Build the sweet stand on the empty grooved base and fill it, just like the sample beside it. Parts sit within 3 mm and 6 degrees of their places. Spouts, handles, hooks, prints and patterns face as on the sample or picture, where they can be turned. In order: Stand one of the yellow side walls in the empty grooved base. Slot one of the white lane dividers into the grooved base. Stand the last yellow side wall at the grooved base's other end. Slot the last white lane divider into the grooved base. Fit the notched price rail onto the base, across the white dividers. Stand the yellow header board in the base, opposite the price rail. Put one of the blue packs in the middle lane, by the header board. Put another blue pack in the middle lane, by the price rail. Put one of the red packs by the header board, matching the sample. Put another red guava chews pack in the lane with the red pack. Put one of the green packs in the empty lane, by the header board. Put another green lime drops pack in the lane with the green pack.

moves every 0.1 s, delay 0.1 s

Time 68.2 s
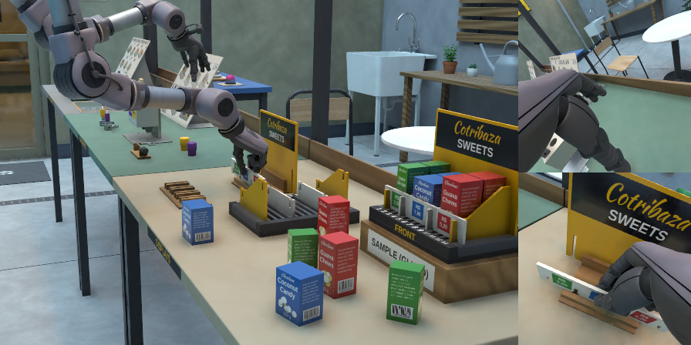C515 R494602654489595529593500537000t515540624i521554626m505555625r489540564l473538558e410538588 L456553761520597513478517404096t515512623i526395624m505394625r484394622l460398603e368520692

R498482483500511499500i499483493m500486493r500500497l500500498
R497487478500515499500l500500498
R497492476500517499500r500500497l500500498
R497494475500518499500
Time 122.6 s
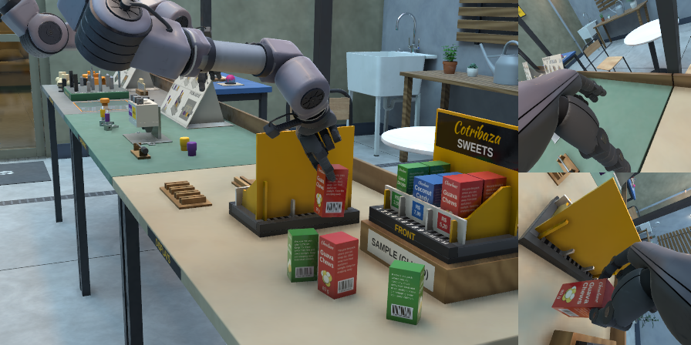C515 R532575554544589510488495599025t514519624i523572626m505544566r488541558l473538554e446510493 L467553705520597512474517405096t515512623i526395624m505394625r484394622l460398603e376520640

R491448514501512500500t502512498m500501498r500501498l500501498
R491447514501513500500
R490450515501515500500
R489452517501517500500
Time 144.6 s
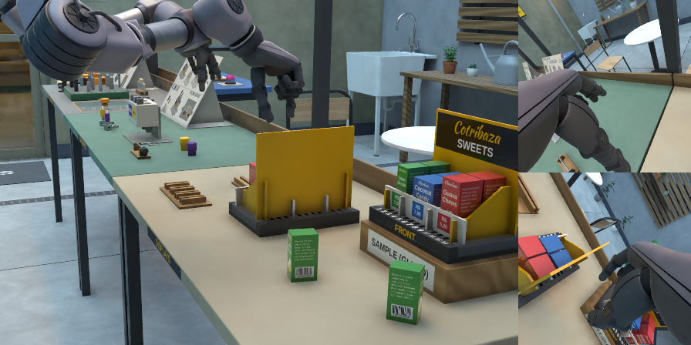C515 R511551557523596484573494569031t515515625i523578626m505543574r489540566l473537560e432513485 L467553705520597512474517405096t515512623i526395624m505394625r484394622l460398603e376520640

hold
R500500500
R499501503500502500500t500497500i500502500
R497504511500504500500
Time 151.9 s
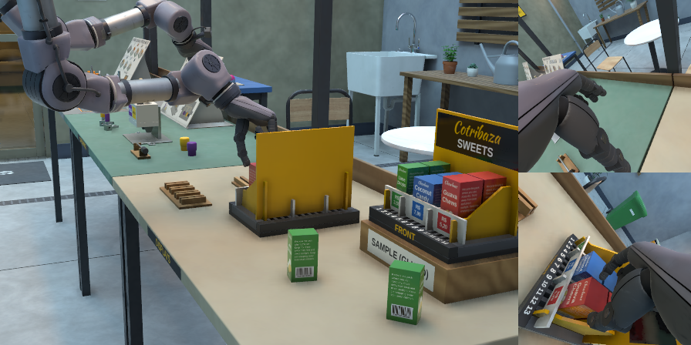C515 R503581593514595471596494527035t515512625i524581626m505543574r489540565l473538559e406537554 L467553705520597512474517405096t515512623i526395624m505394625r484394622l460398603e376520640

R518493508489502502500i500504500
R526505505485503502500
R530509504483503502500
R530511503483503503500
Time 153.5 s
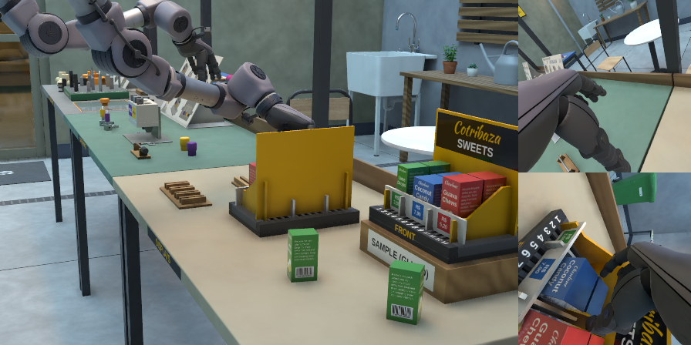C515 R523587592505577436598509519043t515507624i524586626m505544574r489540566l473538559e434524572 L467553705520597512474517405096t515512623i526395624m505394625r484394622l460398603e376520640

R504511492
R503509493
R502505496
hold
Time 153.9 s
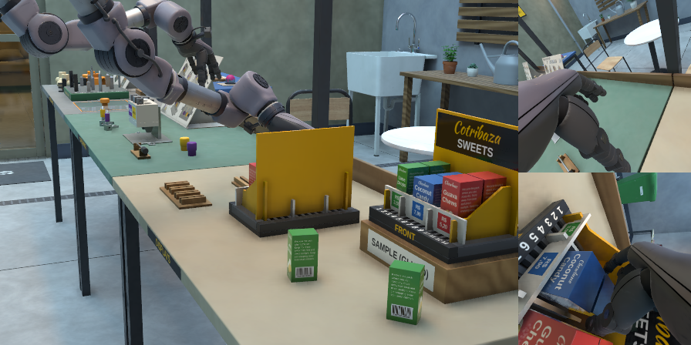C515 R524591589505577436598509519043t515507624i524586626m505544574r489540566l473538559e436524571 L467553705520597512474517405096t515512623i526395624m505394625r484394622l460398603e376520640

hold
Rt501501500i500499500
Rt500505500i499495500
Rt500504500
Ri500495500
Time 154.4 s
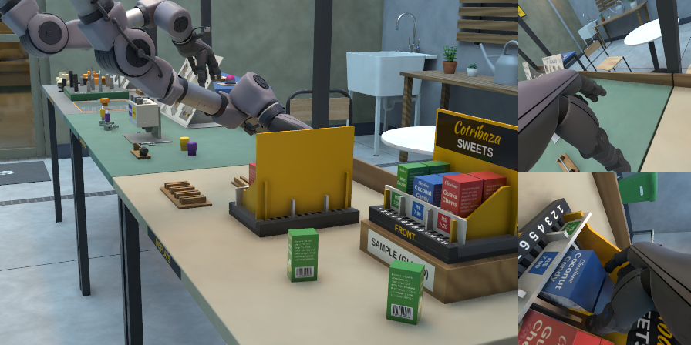C515 R524591589505577436598509519039t515509624i524583626m505544574r489540566l473538559e436524570 L467553705520597512474517405096t515512623i526395624m505394625r484394622l460398603e376520640

Rt500498500i500499500
Rt501503500i500495500m500500499r500500499
Rt501508499i500491499m500500497r500500497l500500498
Rt501511500i499489499
Rm500500497r500500497l500500497
R500498500t500512499i499488498m500500497r500500497
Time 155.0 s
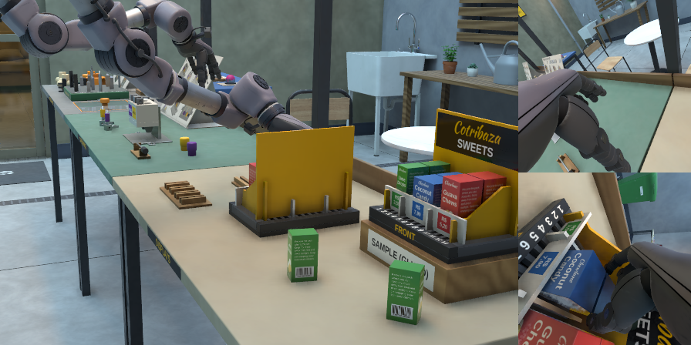C515 R524591589505577436598509519036t515511624i524580626m505544572r489540563l473538557e436524570 L467553705520597512474517405096t515512623i526395624m505394625r484394622l460398603e376520640

R500497501m500500497l500500498
R500497501m500500497r500500497l500500498
R500497501i499488499m500500497r500501497l500500498
hold
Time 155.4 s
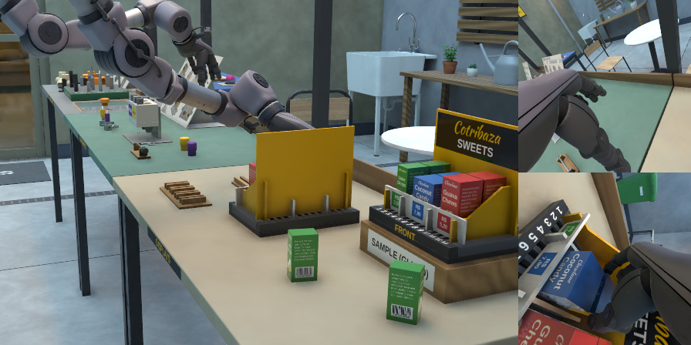C515 R524590590505577437598509520036t514511624i523580625m505544568r489540560l473538555e436524570 L467553705520597512474517405096t515512623i526395624m505394625r484394622l460398603e376520640

Rt502511499m500500497r500501497l500501498
hold
hold
R500500501500500499500m500501498r500501499l500501498
R500501502500501498500
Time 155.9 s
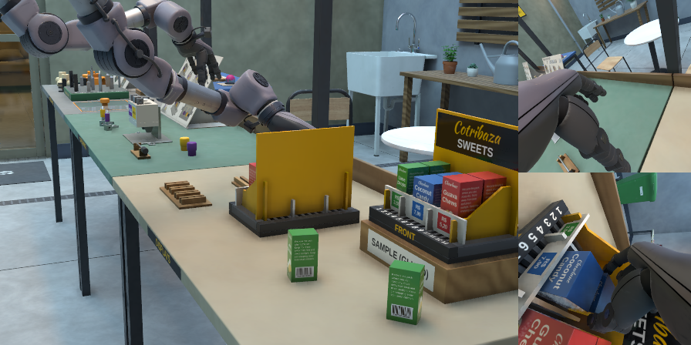C515 R524590590505577437598509520036t514511624i523580626m505544565r488541557l473539553e436524570 L467553705520597512474517405096t515512623i526395624m505394625r484394622l460398603e376520640

R500503502
R500504501
hold
hold
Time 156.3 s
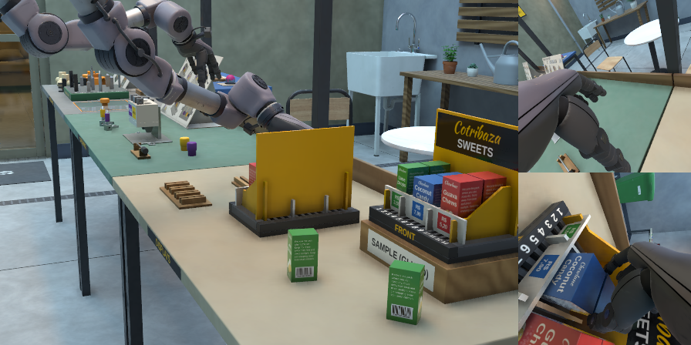C515 R524591590506577436598508519036t514511624i523580626m505545563r488542556l472539551e436524571 L467553705520597512474517405096t515512623i526395624m505394625r484394622l460398603e376520640

hold
Rt501506500i500494500
Rt500501500i500501500
Rt500499500
hold
Rt500499500i500501500
Rt500499500
Rt500496500i500504500
Ri500503500
Rt500498500i500503500m500500502r500499502l500500501
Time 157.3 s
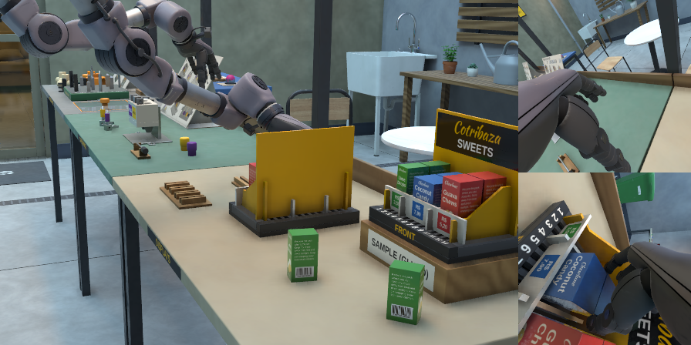C515 R524591590506577436598508519041t514508624i524583626m505545563r488542556l472539551e436524571 L467553705520597512474517405096t515512623i526395624m505394625r484394622l460398603e376520640

Rt501500500m500499505r500499505l500499504
R499497502t501501500m500500506r500498506
R497490507m500500506r500499506l500499505
R495482511500499500500m500500506r500499505l500499505
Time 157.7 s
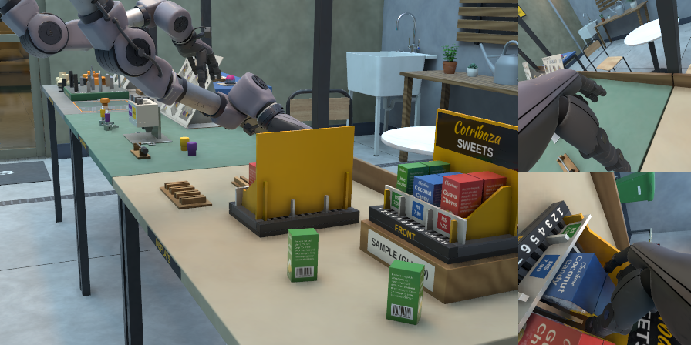C515 R524591590506577436598508519044t515506624i524586626m505544567r488541560l473538554e436524571 L467553705520597512474517405096t515512623i526395624m505394625r484394622l460398603e376520640

R494474512
R494467505500497500500m500499503r500500502
R496459494501495499500r500500501l500500501
R498452484501494499500
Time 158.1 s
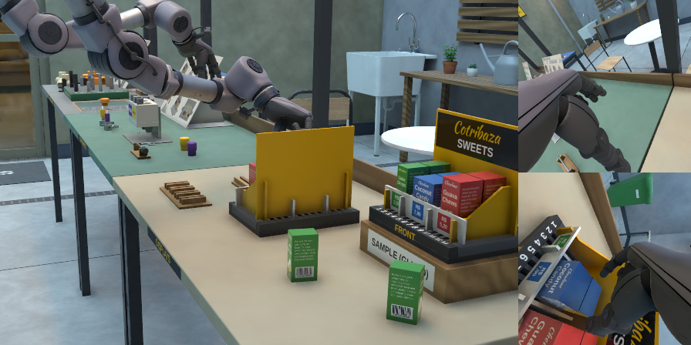C515 R522581594508577437597507521043t515507624i524586626m505544573r489540565l473537559e431526571 L467553705520597512474517405096t515512623i526395624m505394625r484394622l460398603e376520640

R499448479501493499500
R500448475502490500500t500502500i500498500
R499454468503487500500t500504500i500496500
R499461460504485499500
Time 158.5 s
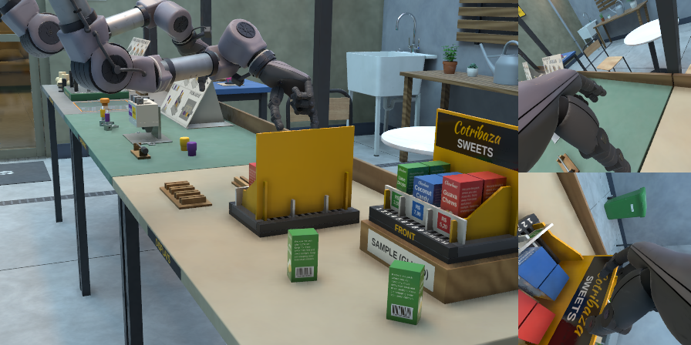C515 R521560587516579441594506532043t515507624i524586626m505543574r489540566l473538559e426531562 L467553705520597512474517405096t515512623i526395624m505394625r484394622l460398603e376520640

R499469455504483499500t500504500i500496500
R499475454504483500500t500503500i500495500
R499481457504484500500t500503500
R499486466504486500500t500503500
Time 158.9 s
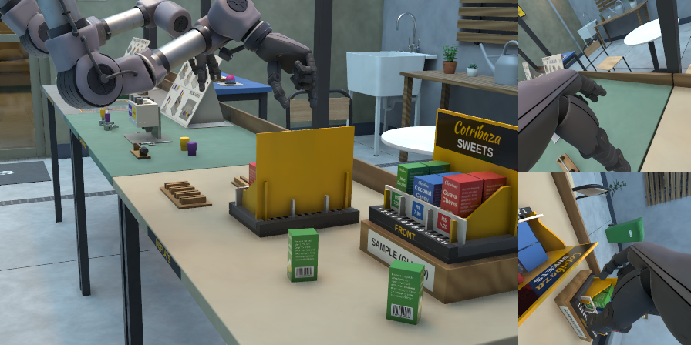C515 R521546569530582451584502554035t515512624i523580626m505543574r489540566l473538559e426535536 L467553705520597512474517405096t515512623i526395624m505394625r484394622l460398603e376520640

R499490476503490500500t500499500i500498499
R499495487502495500500t500505500i499494499m500500499r500500499l500500499
R500498496501498500500t500501500i500501500m500500501r500500501l500500501
R500500499
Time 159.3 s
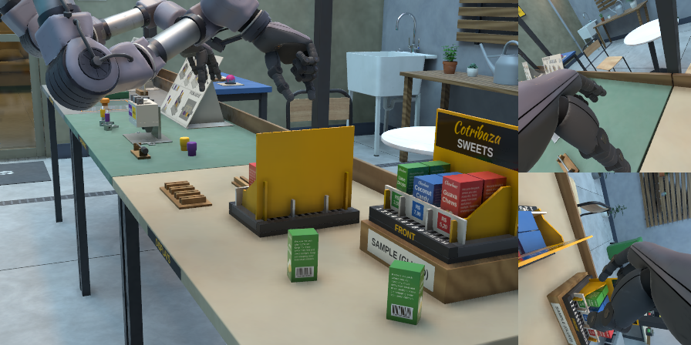C515 R521542559537583459575499567032t515513624i523576625m505543574r489540566l473538559e430529510 L467553705520597512474517405096t515512623i526395624m505394625r484394622l460398603e376520640

Rm500500501r500500501l500500501
Ri500501500
hold
B501500499
B503496490
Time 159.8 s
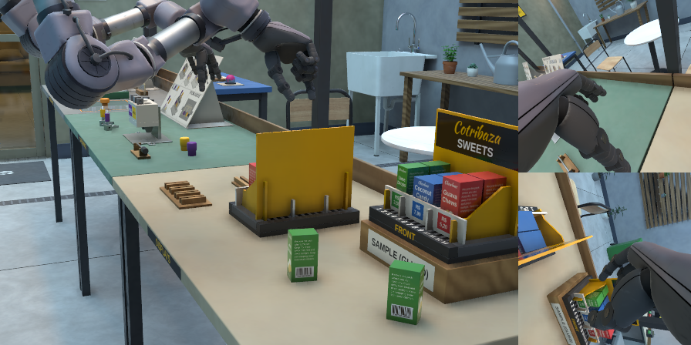C515 R521542558537584460574499567031t515515624i523578626m505543575r489540566l473538560e431528509 L467553705520597512474517405096t515512623i526395624m505394625r484394622l460398603e376520640

B506489474
B510481456
B514476443
B516473435
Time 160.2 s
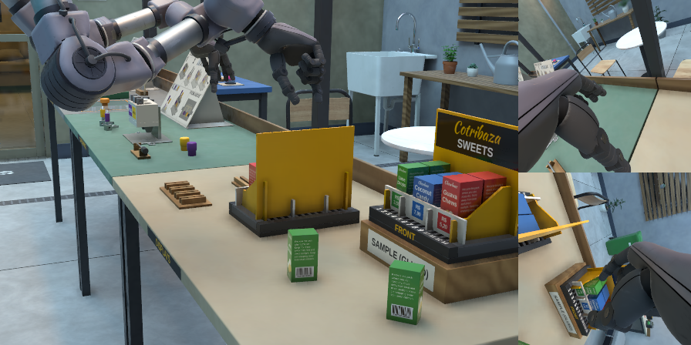C515 R524542546534584457579499562031t515515624i523578626m505543575r489540566l473538560e430528503 L480553696521597511468517407096t515512623i526395624m505394625r484394622l460398603e385520637

B515472435
B513475443
B510481455
B507488471
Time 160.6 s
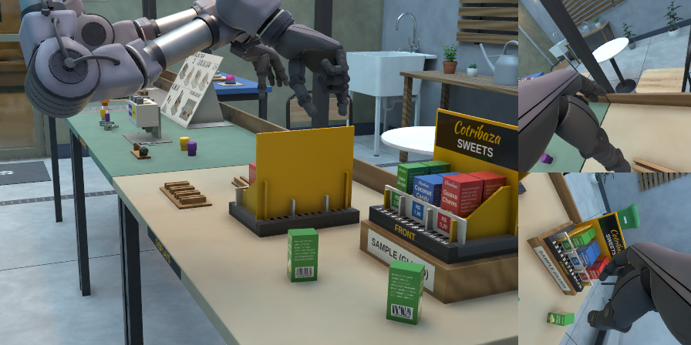C515 R528542510526584452589499546031t515515624i523578626m505543575r489540566l473538560e428528485 L513553666522597507451517414096t515512623i526395624m505394625r484394622l460398603e408520626

hold
hold
hold
hold
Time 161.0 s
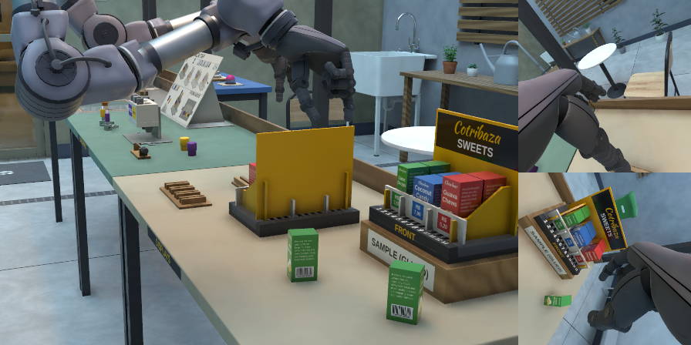C515 R528542501523584451591499542031t515515624i523578626m505543575r489540566l473538560e427528481 L521553657523597506447517417096t515512623i526395624m505394625r484394622l460398603e415520622

hold
hold
hold
R503507496501497500500
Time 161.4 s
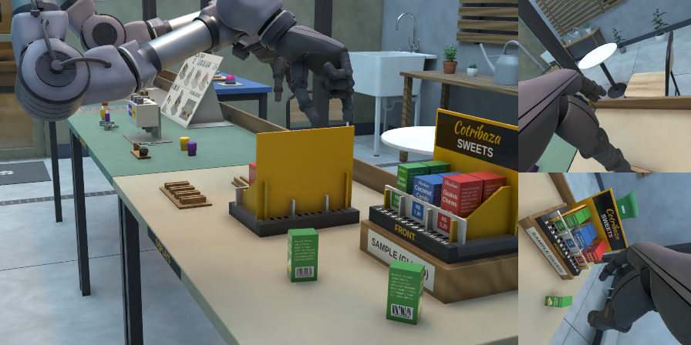C515 R528542501523584450591499542031t515515624i523578626m505543575r489540566l473538560e427528481 L520553657523597506447517417096t515512623i526395624m505394625r484394622l460398603e414520622

R507516491502494500500
R511527484502489500500
R515536480504485501500
R518542477505483501500
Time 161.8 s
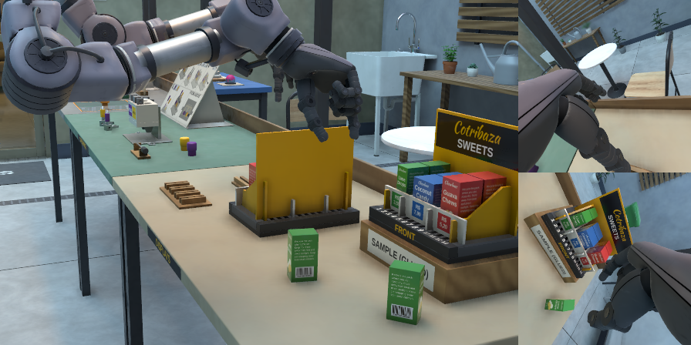C515 R532550497528585455586499552031t515515624i523578626m505543575r489540566l473538560e426524473 L521553657523597505447517417096t515512623i526395624m505394625r484394622l460398603e414520622

R520546475505482501500
R520547475505481500500
R520545475505481500500
R519541476505484500500
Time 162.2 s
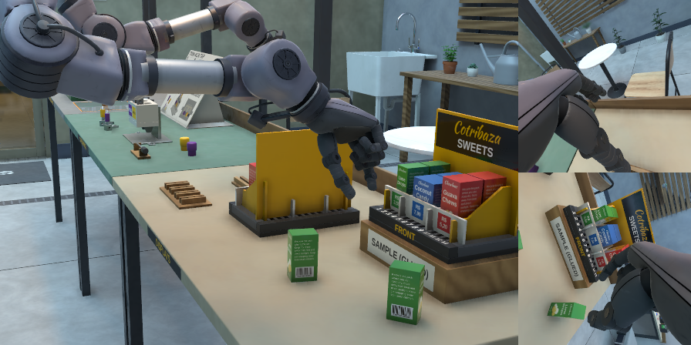C515 R540570487537588470569496572031t515515624i523578626m505543575r489540566l473538560e428517464 L521553657523597505447517417096t515512623i526395624m505394625r484394622l460398603e414520622

R518536480504488500500
R514528488502493500500
R509520495501496500500
R504510498
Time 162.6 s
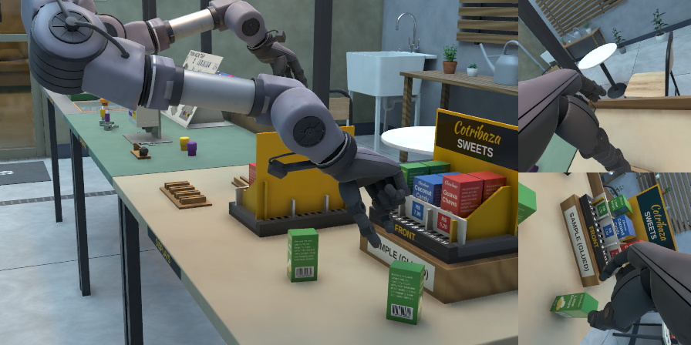C515 R547583480541589480558492581031t515515624i523578626m505543575r489540566l473538560e437516467 L521553657523597506447517417096t515512623i526395624m505394625r484394622l460398603e414520622

R501504499
hold
hold
R502505499t500502500i500498500
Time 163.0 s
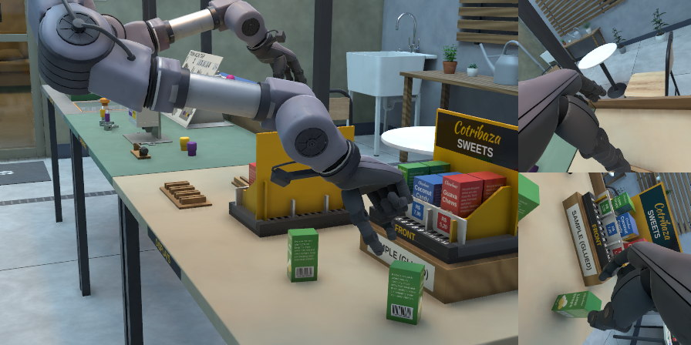C515 R548585480541589480557492582031t515515624i523578626m505543575r489540566l473538560e439517469 L521553657523597506447517417096t515512623i526395624m505394625r484394622l460398603e414520622

R505511497i500499500
R508516496t500506499i499494499m500500498r500500499l500500499
R510518496t500501500i500499500m500500499
R508516497500499500500t500501500i500499500
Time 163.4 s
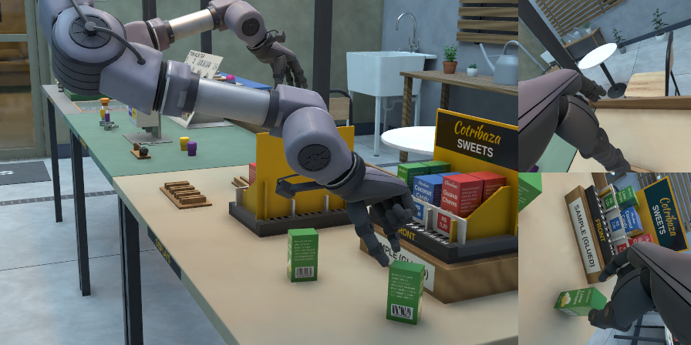C515 R550590478541589480557492582026t515518624i523574625m505543574r489540566l473538560e443518473 L521553657523597506447517417096t515512623i526395624m505394625r484394622l460398603e414520622

R506513498t500504500i500496500
R503506498t500501500i500499500m500500501r500500501
R501502499t500502500i500498500
Rt500499500i500502500
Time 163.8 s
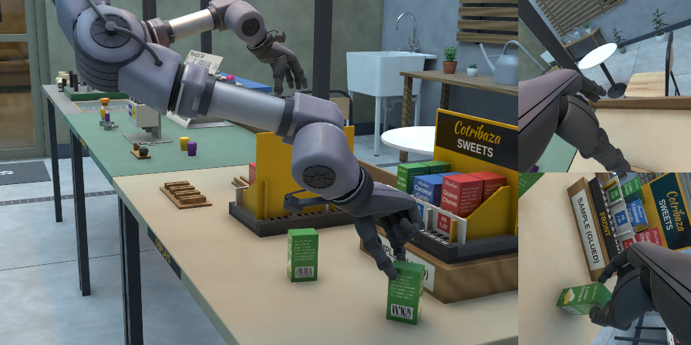C515 R552595478541589481556492582023t515520624i523573625m505543574r489540566l473538559e449517478 L521553657523597506447517417096t515512623i526395624m505394625r484394622l460398603e414520622

Rt500501500i500499500
Rt500504500i500496500
hold
Rt500504500i500496500
Rt500503500i500496500
Rt500503500i500496500
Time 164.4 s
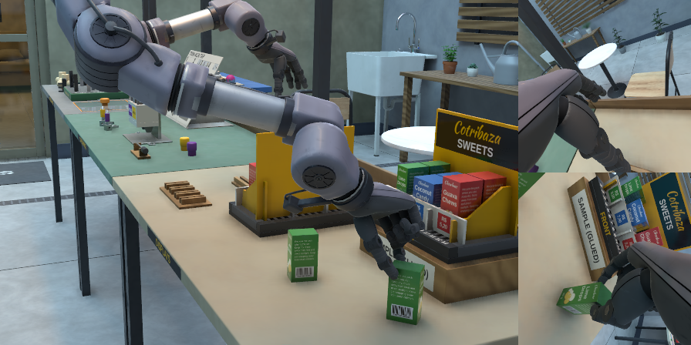C515 R552594478541589481556492582017t515524624i522569625m505543574r489540566l473538559e449517478 L521553657523597505447517417096t515512623i526395624m505394625r484394622l460398603e414520622

Rt500499500i500499500
Rt501504499i500496499m500500499r500500499
Rt501509498i499492498m500500497r500500497l500500498
Rt501512498i499490497
R500499500m500500497r500500497l500500497
R500492500t501511498i499489497m500500497r500500497
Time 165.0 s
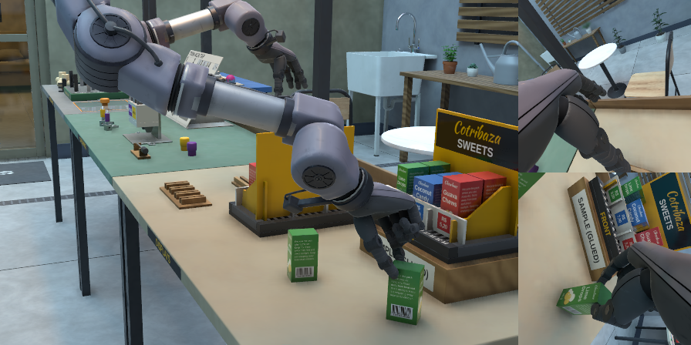C515 R552595478541589481556492582015t515525624i522567625m505543572r489540564l473538558e449517478 L521553657523597505447517417096t515512623i526395624m505394625r484394622l460398603e414520622

R500483501500501500500m500500497r500500497l500500498
R498475506500504500500m500500497r500500497l500500498
R496470513500507500500
R492463522500511500500m500500497r500501497l500501498
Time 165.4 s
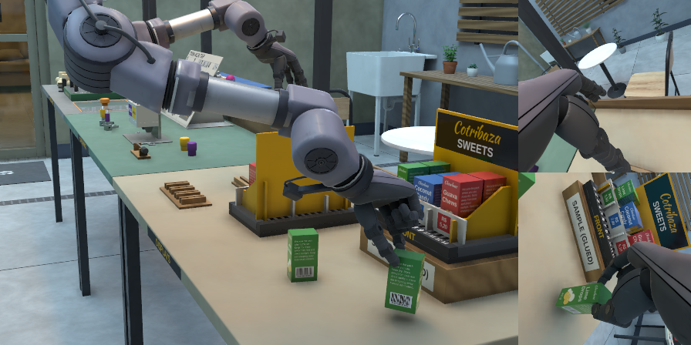C515 R552588478540589480558492581015t514525624i522566625m505543568r489540561l473538555e445517474 L521553657523597505447517417096t515512623i526395624m505394625r484394622l460398603e414520622

R490458529500515500500
R489455532500517499500m500500497r500501497l500501498
R489453533500518499500
R489453533500519500500
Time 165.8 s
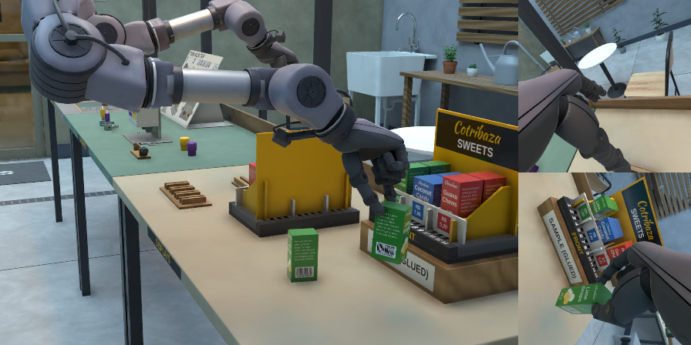C515 R548571489536589472572493568015t514525624i522566625m505543565r488541558l473539553e435521472 L521553657523597505447517417096t515512623i526395624m505394625r484394622l460398603e414520622

R490454533501519500500t503511497m500501498r500501499l500501499
R490454532500518500500
R489453532500518500500
R489453533500518500500
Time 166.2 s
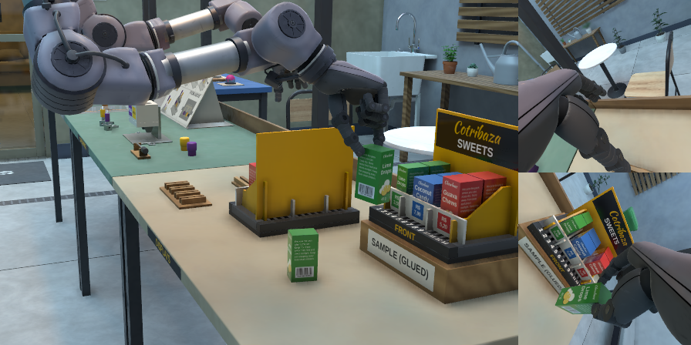C515 R543552502528589464588492547015t515525624i522567625m505544563r488542556l472539552e434526481 L521553657523597506447517417096t515512623i526395624m505394625r484394622l460398603e414520622

R490455532500518501500
R491457530500517501500
R491461528499515501500
R493471522499511501500
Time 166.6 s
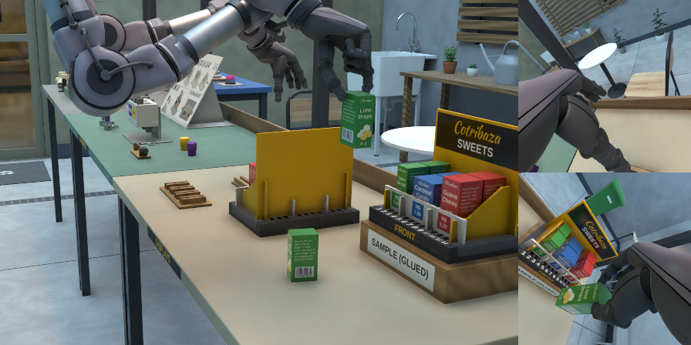C515 R538533515518589459597491523015t515525624i522567625m505544563r488542556l472540552e440531506 L521553657523597506447517417096t515512623i526395624m505394625r484394622l460398603e414520622

R496482515499507501500
R499491507
R500497503
hold
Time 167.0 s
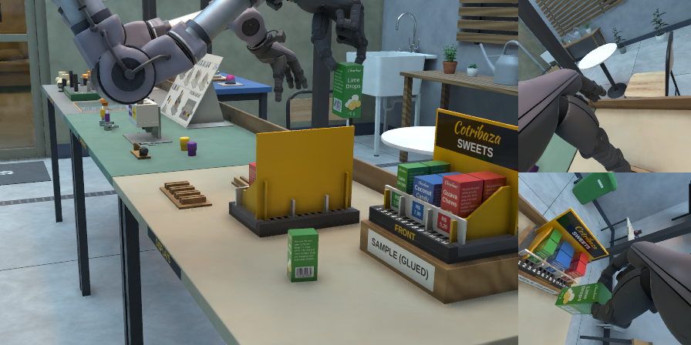C515 R536524521512589456599492511015t515525624i522567625m505544563r488542556l472540552e444530521 L521553657523597506447517417096t515512623i526395624m505394625r484394622l460398603e414520622

hold
B500501500
R500500500 B502507503
B507518507
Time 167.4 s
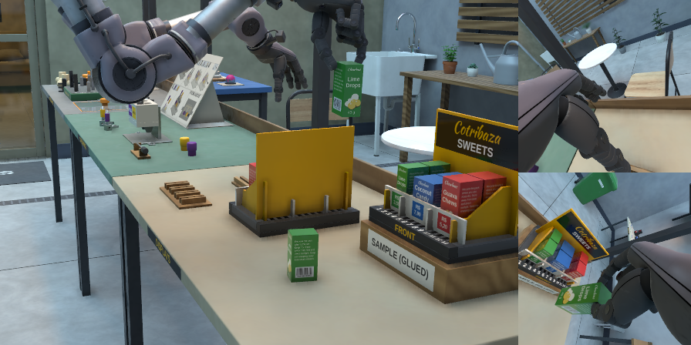C515 R536524522512589456599492512015t515525624i522567625m505544563r488542556l472540552e445530521 L521553657523597505447517417096t515512623i526395624m505394625r484394622l460398603e414520622

B512531512
B517542516
B520551519
B522558521
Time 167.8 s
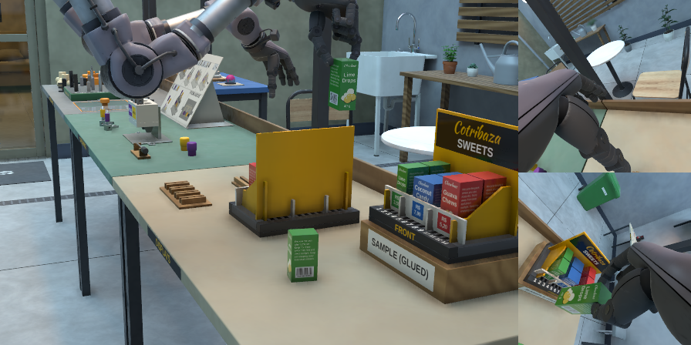C515 R536524542514589457598492515015t515525624i522567625m505544563r488542556l472540552e445530536 L516554677522597506450517415096t515512623i526395624m505394625r484394622l460398603e412520635

B522560522
B522560522
B521556521
B519549518
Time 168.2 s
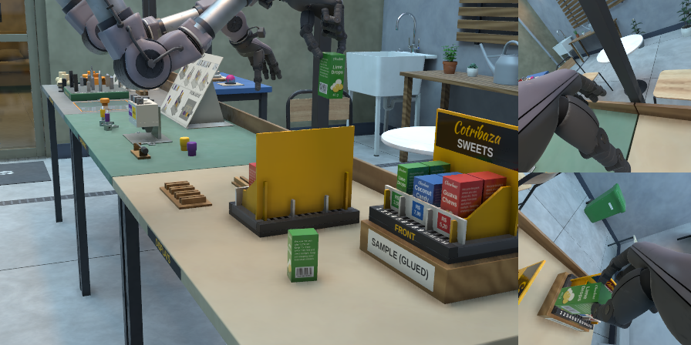C515 R535524580517589458597492522015t515525624i522567625m505544563r488542556l472540552e445530567 L506553713522597508456517412096t515512623i526395624m505394625r484394622l460398603e405520664

B515540515
B510528511
B506515506
hold
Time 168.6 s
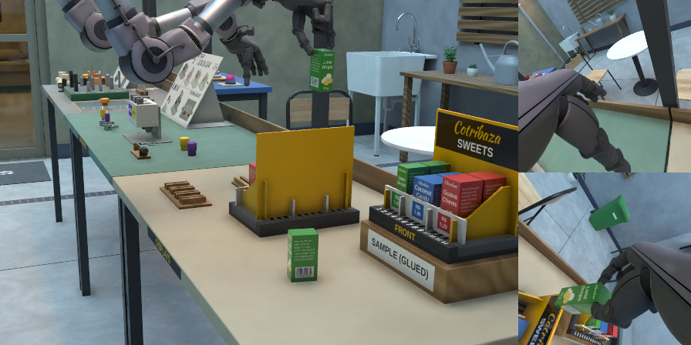C515 R533524603518589458596492526015t515525624i522567625m505544563r488542556l472540552e443530589 L499553736522597509459517410096t515512623i526395624m505394625r484394622l460398603e399520684

hold
hold
hold
hold
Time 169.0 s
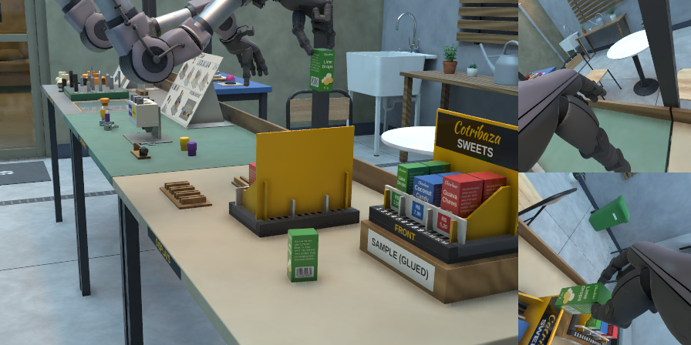C515 R533524603518589458596492526015t515525624i522567625m505544563r488542556l472540552e443530590 L499553735522597509459517410096t515512623i526395624m505394625r484394622l460398603e399520685

hold
R500508500
R500518500
R499532500499500500500
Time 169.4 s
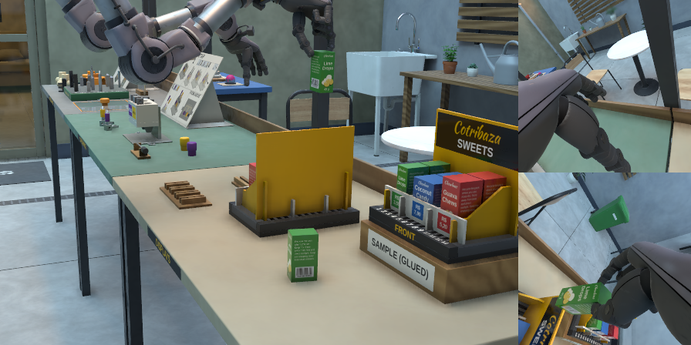C515 R533526603518589458596492526015t515525624i522567625m505544563r488542556l472540552e443530590 L499553735522597509459517410096t515512623i526395624m505394625r484394622l460398603e399520685

R500542501499500499500
R500550501499500499500
R500554501499500499500
R500555501499500499500
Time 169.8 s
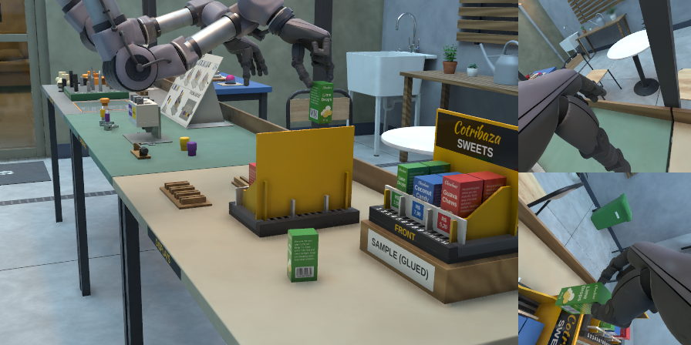C515 R533544603519588457596492525015t515525624i522567625m505544563r488542556l472540552e435534587 L499553735522597509459517410096t515512623i526395624m505394625r484394622l460398603e399520685

R500554501499500499500
R500551501
R500544501
R500533501500500499500
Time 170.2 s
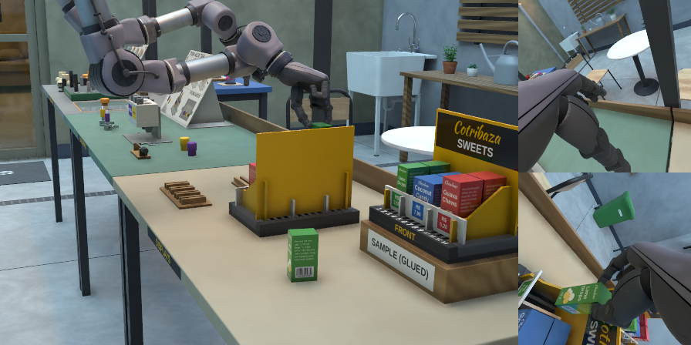C515 R533566604519588456596492525015t515525624i522567625m505544563r488542556l472540552e428536586 L499553735522597509459517410096t515512623i526395624m505394625r484394622l460398603e399520685

R499523500
R500511500
hold
R501499500
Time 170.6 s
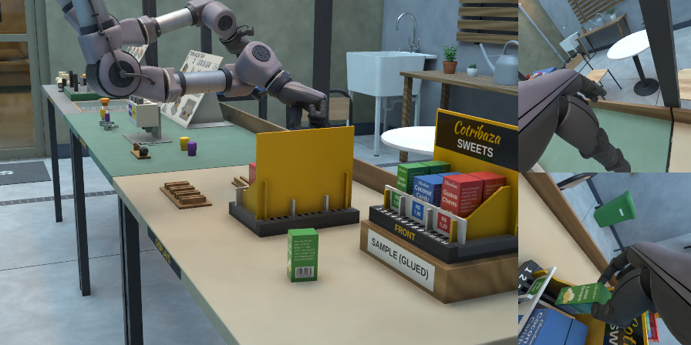C515 R533575604520587456596491525015t515525624i522567625m505544563r488542556l472540552e427536585 L499553735522597509459517410096t515512623i526395624m505394625r484394622l460398603e399520685

hold
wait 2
R500499499
hold
hold
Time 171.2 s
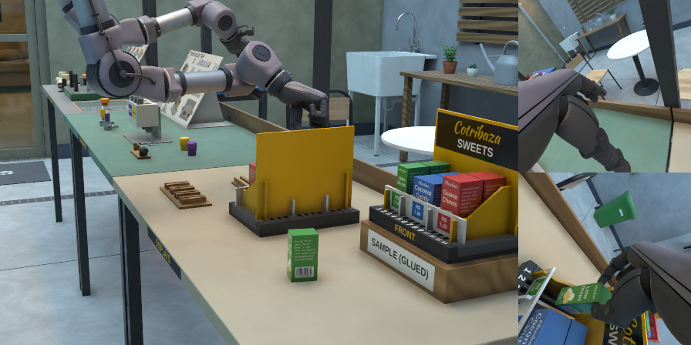C515 R533574604520587456596491525015t515525624i522567625m505544563r488542556l472540552e427536585 L499553735522597509459517410096t515512623i526395624m505394625r484394622l460398603e399520685

Rt501510498m500501500r500501500l500501499
hold
hold
R505506496499499499500
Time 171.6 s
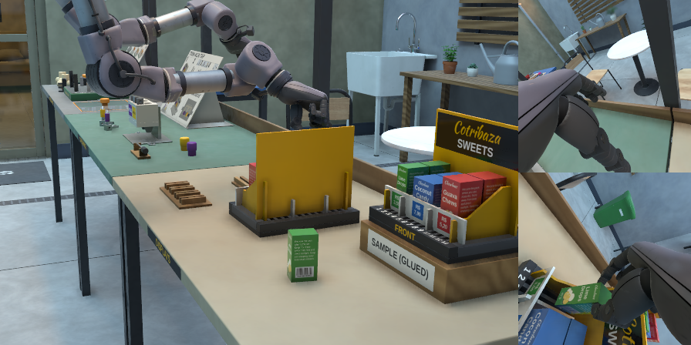C515 R533574604520587456596491525016t514525624i522566625m505545563r488543556l472540551e427536585 L499553735522597509459517410096t515512623i526395624m505394625r484394622l460398603e399520685

R508512492498499499500
R508517490498500499500
R507520491
R505521493499500499500
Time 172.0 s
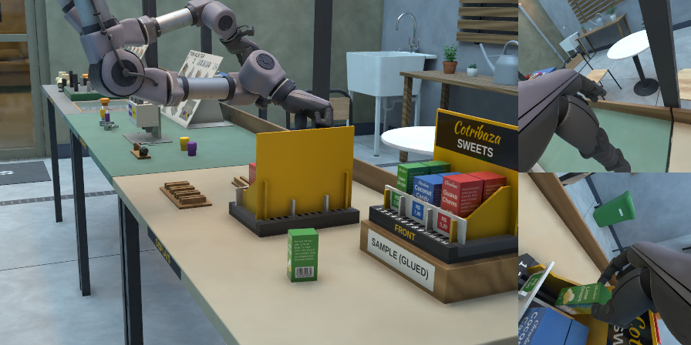C515 R536580600521586454596490526016t514525624i522566625m505545563r488543556l472540551e429536584 L499553735522597509459517410096t515512623i526395624m505394625r484394622l460398603e399520685

R503518494
R501514497
R500509498
R500505500
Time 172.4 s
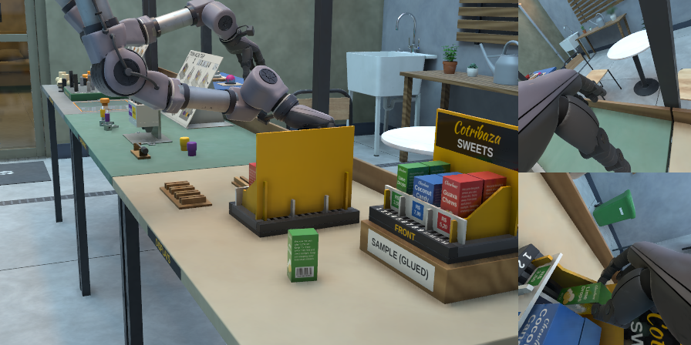C515 R537587598522586453596490526016t514525624i522566625m505545563r488543556l472540551e430536583 L499553735522597509459517410096t515512623i526395624m505394625r484394622l460398603e399520685

R500502500
hold
hold
R500498500
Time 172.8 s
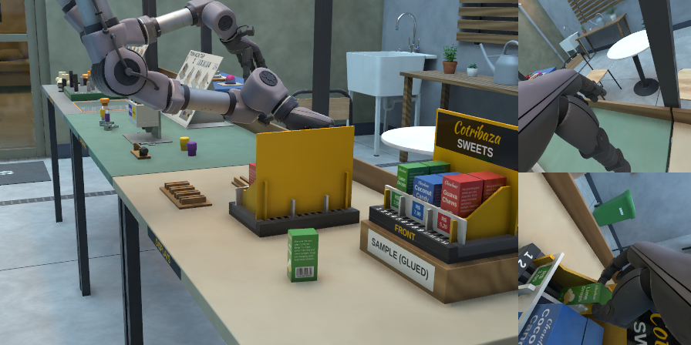C515 R537587598522586453596490526016t514525624i522566625m505545563r488543556l472540551e430536583 L499553735522597509459517410096t515512623i526395624m505394625r484394622l460398603e399520685

R500496500501501500500
R500496500501502499500
R500499500501502499500
R500503500t503511498
